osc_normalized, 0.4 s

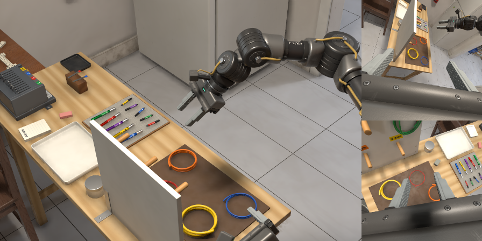R 618 -509 1169, 63 17 -76, 54 -79 27, 49. L 443 8 1331, 44 -77 -45, -70 -61 37, 110. Camera 402 629 2189, 15 -73 -67, -99 -16 -4

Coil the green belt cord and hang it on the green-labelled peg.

done
